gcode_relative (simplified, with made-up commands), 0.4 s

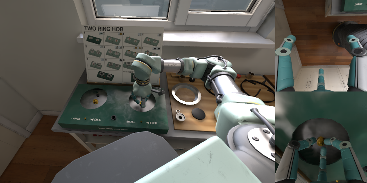R 424 -215 46, 0 0 -100, -20 98 0, 25, tips 0 -24 146, 15 9 145, -12 16 144. L 419 370 285, 0 0 -100, 0 -100 0, 142, tips 0 82 147, 71 -41 147, -71 -41 147. Base. Head -25 49. Camera 96 -33 559, 59 -28 -75, -43 -90 0

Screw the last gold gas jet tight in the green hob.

T1 G91 G1 X-0.6 Y0.1 Z-3.3 A-0.1 B0.1 C46.2 S30.4
T1 M100 (thumb) 0.0 1.5 -0.4
T1 M100 (index) 1.0 1.1 1.1
T1 M100 (middle) -3.1 -2.9 1.1
T2 G91 G1 X-0.3 Y0.0 Z0.1
